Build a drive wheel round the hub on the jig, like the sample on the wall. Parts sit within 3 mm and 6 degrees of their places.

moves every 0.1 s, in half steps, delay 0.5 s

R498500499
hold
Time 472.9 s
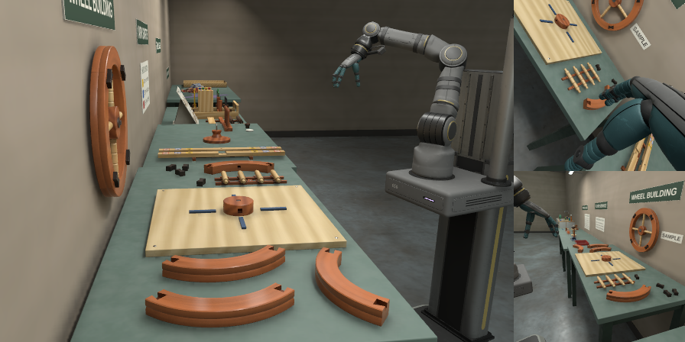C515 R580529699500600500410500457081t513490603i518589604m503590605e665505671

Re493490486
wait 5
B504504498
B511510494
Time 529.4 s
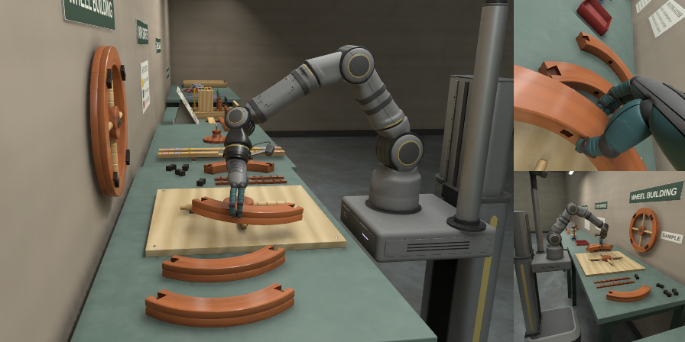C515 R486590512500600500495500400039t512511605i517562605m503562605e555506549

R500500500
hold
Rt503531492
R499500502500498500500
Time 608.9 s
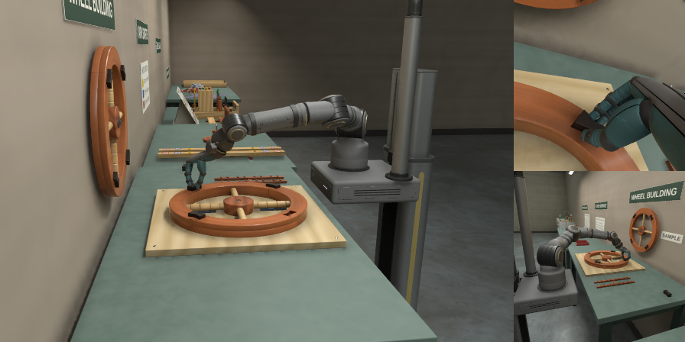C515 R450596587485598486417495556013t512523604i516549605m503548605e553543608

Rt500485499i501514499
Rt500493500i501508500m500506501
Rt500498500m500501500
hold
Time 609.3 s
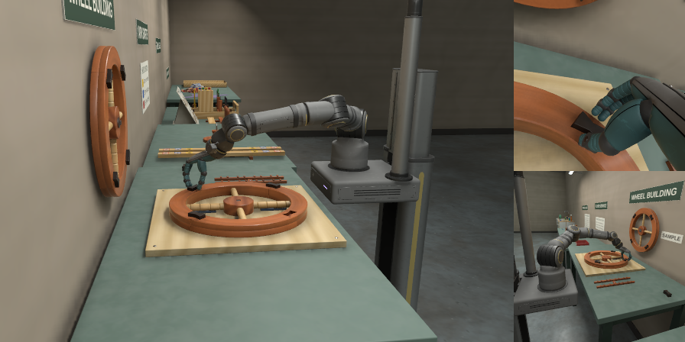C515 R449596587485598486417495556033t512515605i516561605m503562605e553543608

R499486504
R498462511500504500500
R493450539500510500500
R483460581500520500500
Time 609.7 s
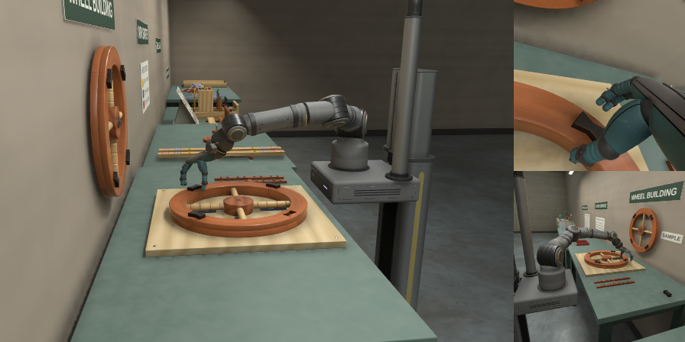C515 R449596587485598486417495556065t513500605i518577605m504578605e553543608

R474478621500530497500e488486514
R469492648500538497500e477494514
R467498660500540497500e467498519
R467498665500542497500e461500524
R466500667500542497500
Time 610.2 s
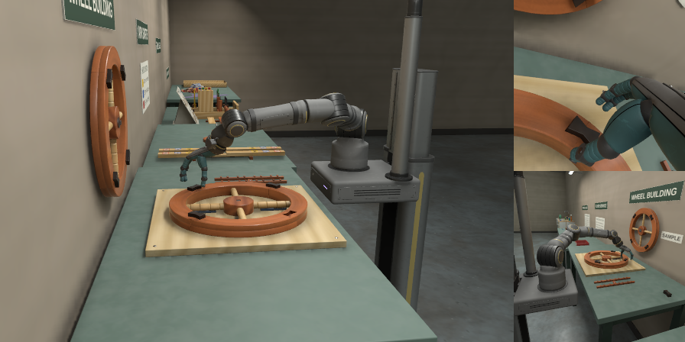C515 R449592589485598486418495557065t513500605i518577606m504577605e553541609

R466498667500542497500
R467500665500540497500
R467500665500540500500
R467500665500540500500
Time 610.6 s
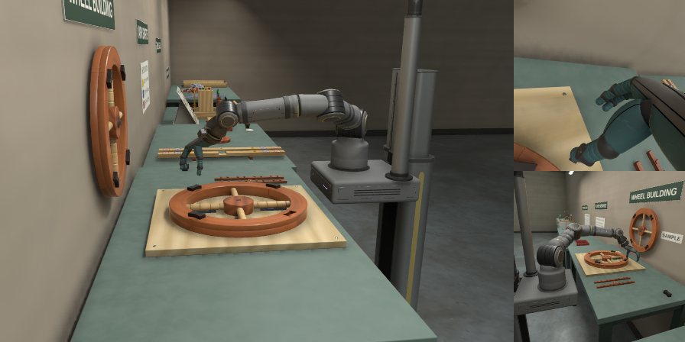C515 R445589610483598489430496571065t513500605i518577606m504577605e550539611

R466500667498542499500
R466504667498542499500
R466510664498542499500
R469526654498538499500
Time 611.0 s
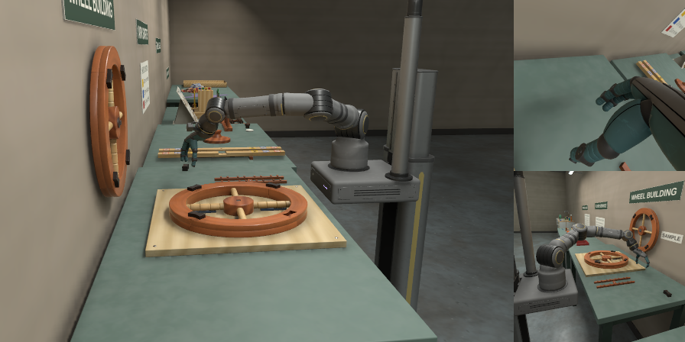C515 R439589637483598492448498586065t513500605i518577606m504577605e541539617

R474544634498536499500
R481560600498530499500
R489568562500522500500
R495558530500514500500
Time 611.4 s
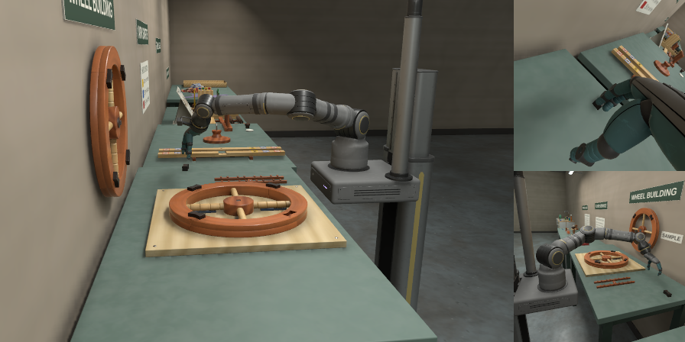C515 R433589664482598496470499595065t513500605i518577606m504577605e529541628

R498538511
hold
R500504500
hold
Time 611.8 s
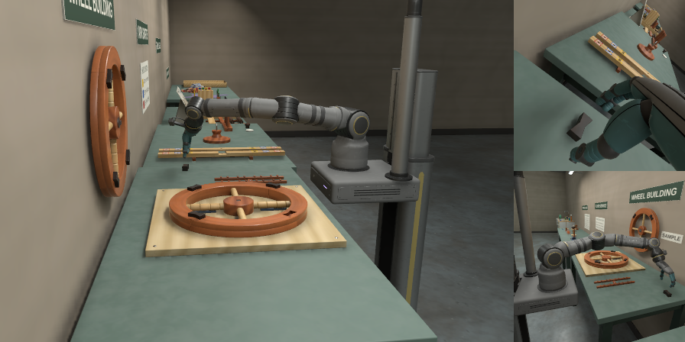C515 R429595687483598499491500600065t513500605i518577606m504577605e519548645

hold
hold
hold
R500498500
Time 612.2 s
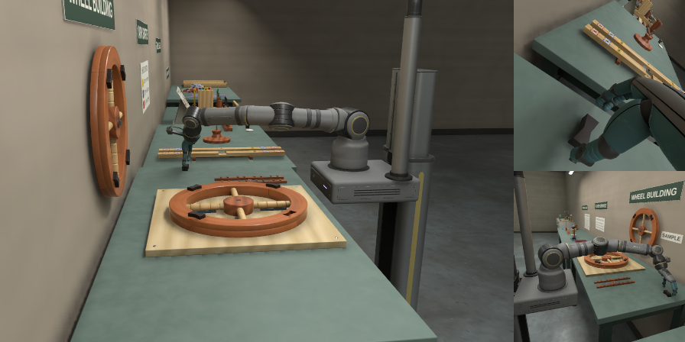C515 R428603691483599500497499600065t513500605i518577606m504577605e516553649

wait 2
R501510498t500505500i500496500m500494500
R503520500t500511500i500490500m500489500
R503524500t500512500i500490500m500488500
R503520500t500511500i500490500m500488500
R500512500t500511500i500489500m500495500
R500506500i500495500m500495500
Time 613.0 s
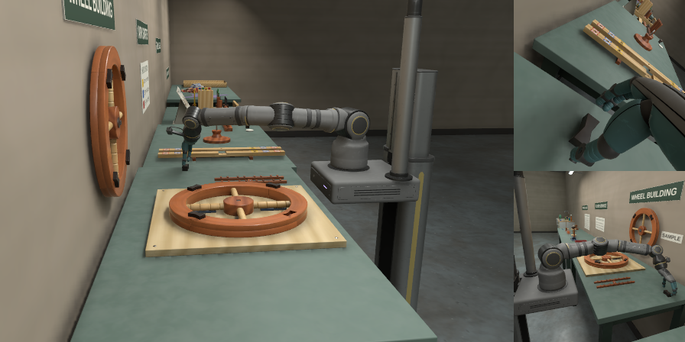C515 R428603690483598500497499600065t513500605i518577606m504577605e516553649

Rt500499500m500499500
Rt501511498i500491498m500495499
Rt502525493i500482495m500491497
Rt503535488i499477493m500488496
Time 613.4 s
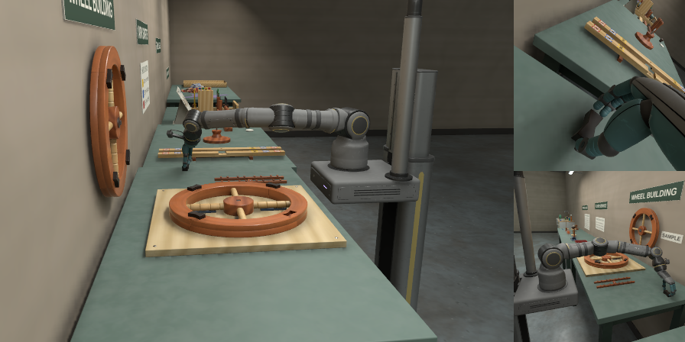C515 R428606690483599500497499600041t513512605i518567606m504565605e517554648

R500500500i499478493
Rt503535487i499476492m500486496
hold
Rt503533488m501487496
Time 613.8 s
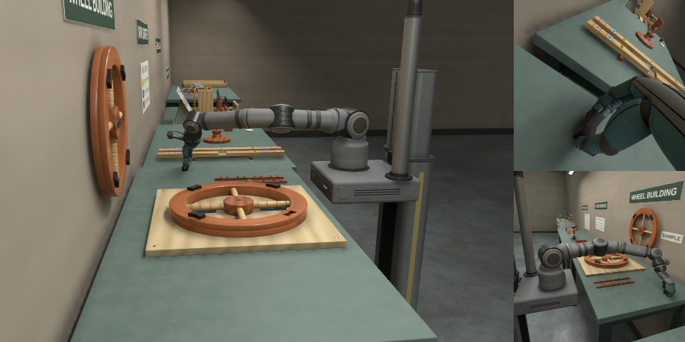C515 R428607690483599500497499600035t513515605i518562605m503562605e517555648

Rt503531489i499478493
Rt502529491i499480494m501489497
Rt502527492i500481495
Rt502525492i500482495m500490497
R500486500500498500500t502524493e502500494
R500460500499496502500i499483496
R508428488499486502500t502526492i499482495
R520406467499472502500t502528492i499481495
R538408435499456502500
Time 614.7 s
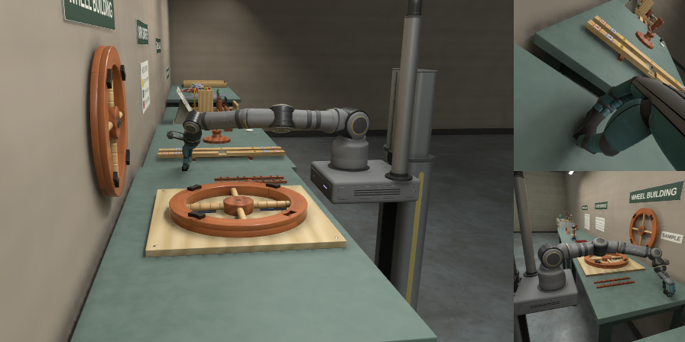C515 R428607690483599500497499600034t513515605i518562605m504562605e517555648

R557426404499446504500m500489497
R573452380497440503500
R582474370497438503500e619408410
R586490365497438500500
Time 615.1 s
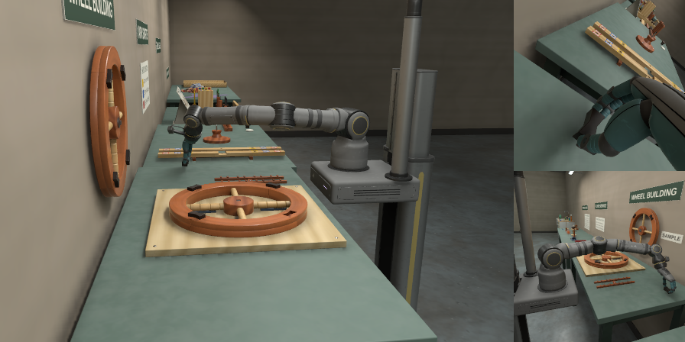C515 R428600689482598499493500600034t513515604i517561605m504562605e517552647

R584498364497438500500
R584502364497438500500
R582502364497438500500t502527492i500482495m501490497
R582502364494438500500
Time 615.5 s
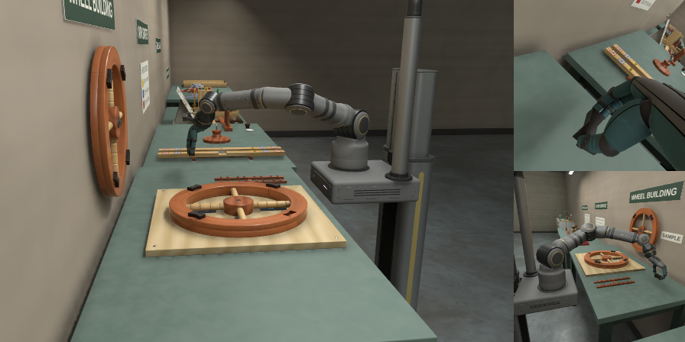C515 R437588673481598492463500593034t513515604i517561605m503562605e530536630

R580500363494438500500
R580500363494438500500
R580500363496438499500
R579500364496438499500
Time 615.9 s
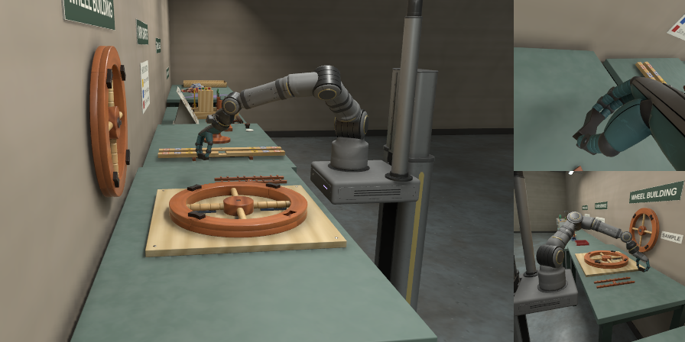C515 R451587650484598485433501574034t513515604i517561605m503562605e549523621

R579500361496438499500
R577498363494438498500
R579498361494436498500
R579498364495436496500e501482530
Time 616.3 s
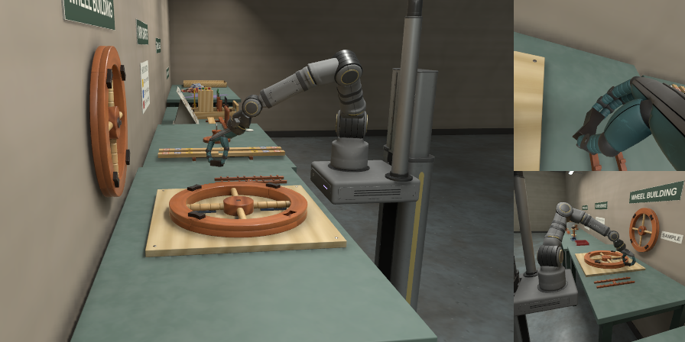C515 R465587627490597478411502546034t513515604i518561605m504562605e564511625

R579498361494436498500
R579498361495438496500
R577498360494438498500
R577498360495438496500
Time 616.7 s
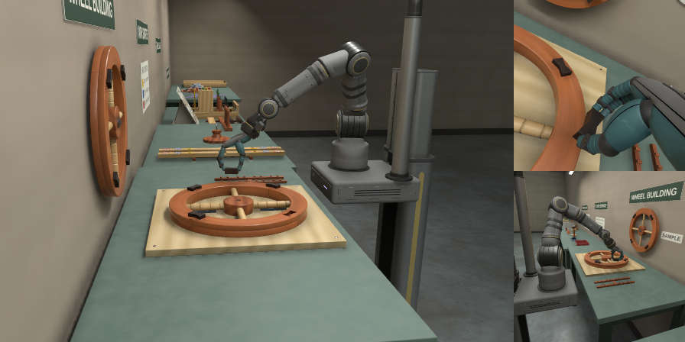C515 R478587604500597474401503512034t513515604i518561605m504562605e571504633

R577498360495438496500
R577498360497438495500
R577498360495438496500e477534456
R573500368497440495500e478540449
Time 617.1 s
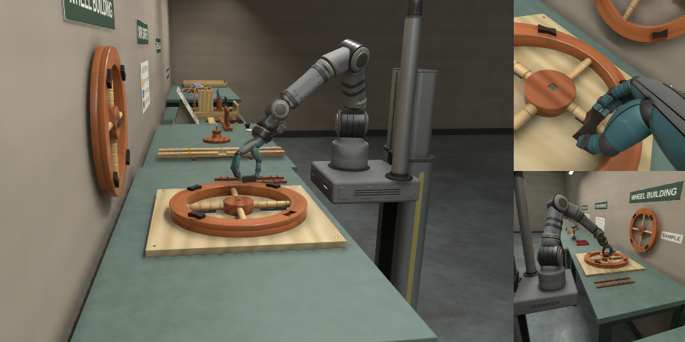C515 R492587581511596474403504476034t513515604i518561605m504562605e570502637

R568504379497446495500
R555514404497456495500
R535530435497470497500
R517532465497482497500
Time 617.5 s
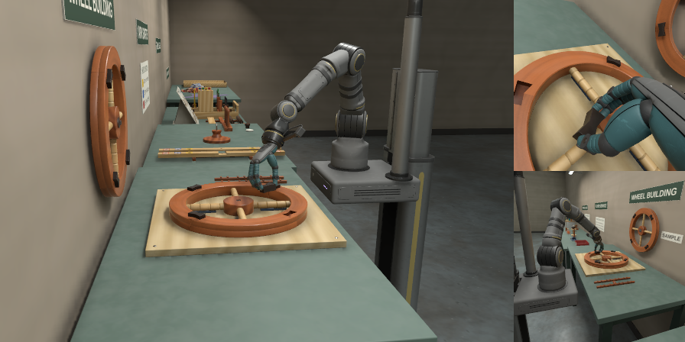C515 R505587558521595478417506444034t513515604i518561605m504562605e567504633

R506522487
R501510496498496499500
hold
hold
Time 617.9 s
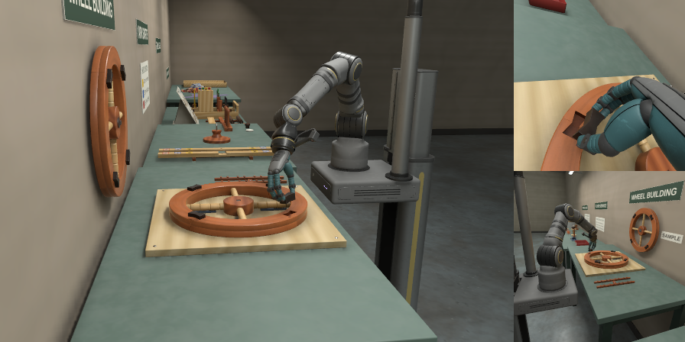C515 R517588539529595485438507422034t513515604i518561605m504562605e564511625

hold
hold
hold
R499498504
